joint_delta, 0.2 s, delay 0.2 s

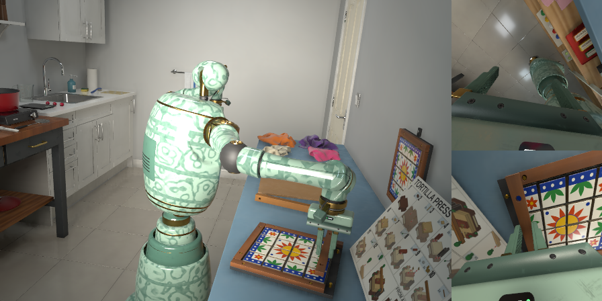R joints 97 115 -86 66 -124 111 53, 150 -774 74, 0 0 -100, -66 75 0, 21. L joints 118 86 -80 138 160 -134 106, 320 340 166, 0 0 -100, 0 -100 0, 110. Torso joints 248. Base. Camera -494 -1415 569, 44 86 -26, 90 -44 7

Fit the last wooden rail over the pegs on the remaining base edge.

R500493493471507491483490 B500500500
